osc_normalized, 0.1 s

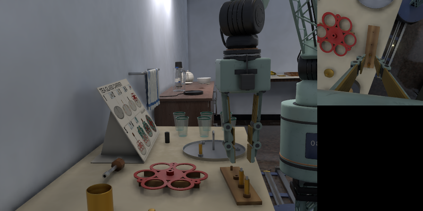R 755 -363 107, 0 0 -100, -19 98 0, 36. Camera 1535 -396 358, -96 -22 -16, -22 97 -4

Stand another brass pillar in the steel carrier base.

[0.001, 0.000, -0.006, 0.000, 0.000, 0.000, 0.59]
